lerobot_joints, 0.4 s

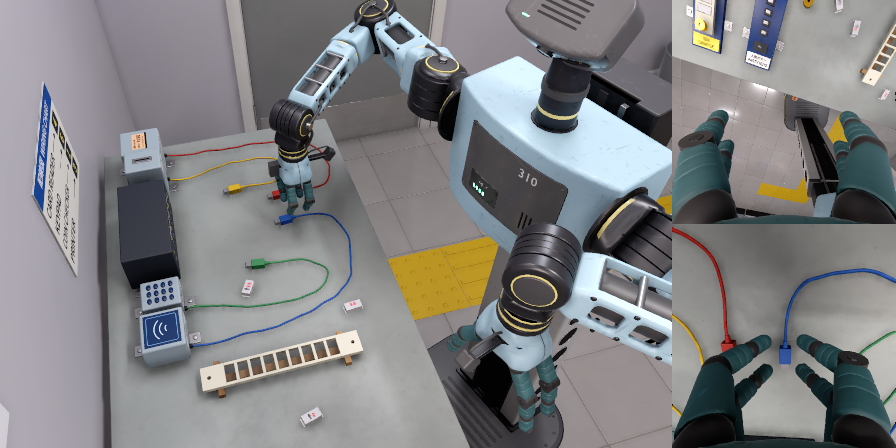R joints 96 110 -113 134 -105 78 127, 290 -403 55, 3 -1 -100, 20 98 0, 25, tips 19 -21 131, 19 21 131, -19 21 131, -19 -21 131. L joints 139 64 -111 126 -60 98 -30, 345 223 294, 0 0 -100, 0 -100 0, 112, tips 19 66 131, 19 -66 131, -19 -66 131, -19 66 131. Torso joints 721. Base. Camera 722 420 983, -37 -57 -74, -83 55 0
{"right_j1.pos": 96.4, "right_j2.pos": 110.2, "right_j3.pos": -113.4, "right_j4.pos": 133.5, "right_j5.pos": -104.8, "right_j6.pos": 77.7, "right_j7.pos": 126.9, "right_grip.pos": 23, "right_thumb_x.pos": 18.6, "right_thumb_y.pos": -20.6, "right_thumb_z.pos": 131.2, "right_index_x.pos": 18.6, "right_index_y.pos": 20.9, "right_index_z.pos": 131.3, "right_middle_x.pos": -18.6, "right_middle_y.pos": 20.9, "right_middle_z.pos": 131.3, "right_ring_x.pos": -18.6, "right_ring_y.pos": -20.9, "right_ring_z.pos": 131.0, "left_j1.pos": 138.5, "left_j2.pos": 64.0, "left_j3.pos": -110.5, "left_j4.pos": 125.9, "left_j5.pos": -59.7, "left_j6.pos": 97.5, "left_j7.pos": -29.9, "left_grip.pos": 100, "left_thumb_x.pos": 18.6, "left_thumb_y.pos": 66.1, "left_thumb_z.pos": 131.0, "left_index_x.pos": 18.6, "left_index_y.pos": -66.1, "left_index_z.pos": 131.0, "left_middle_x.pos": -18.6, "left_middle_y.pos": -66.1, "left_middle_z.pos": 131.0, "left_ring_x.pos": -18.6, "left_ring_y.pos": 66.1, "left_ring_z.pos": 131.0, "t1.pos": 721.5, "forward.pos": 0.0, "left.pos": 0.0, "turn_left.pos": 0.0}

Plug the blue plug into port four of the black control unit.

{"right_j1.pos": 96.0, "right_j2.pos": 110.3, "right_j3.pos": -113.8, "right_j4.pos": 133.6, "right_j5.pos": -105.5, "right_j6.pos": 76.6, "right_j7.pos": 127.5, "right_grip.pos": 23, "right_thumb_x.pos": 18.6, "right_thumb_y.pos": -20.8, "right_thumb_z.pos": 131.2, "right_index_x.pos": 18.6, "right_index_y.pos": 21.5, "right_index_z.pos": 131.3, "right_middle_x.pos": -18.6, "right_middle_y.pos": 21.5, "right_middle_z.pos": 131.3, "right_ring_x.pos": -18.6, "right_ring_y.pos": -21.5, "right_ring_z.pos": 131.3, "left_j1.pos": 138.6, "left_j2.pos": 64.1, "left_j3.pos": -110.5, "left_j4.pos": 126.0, "left_j5.pos": -59.7, "left_j6.pos": 97.6, "left_j7.pos": -29.8, "left_grip.pos": 100, "left_thumb_x.pos": 18.6, "left_thumb_y.pos": 66.1, "left_thumb_z.pos": 131.0, "left_index_x.pos": 18.6, "left_index_y.pos": -66.1, "left_index_z.pos": 131.0, "left_middle_x.pos": -18.6, "left_middle_y.pos": -66.1, "left_middle_z.pos": 131.0, "left_ring_x.pos": -18.6, "left_ring_y.pos": 66.1, "left_ring_z.pos": 131.0, "t1.pos": 721.5, "forward.pos": 0.0, "left.pos": 0.0, "turn_left.pos": 0.0}
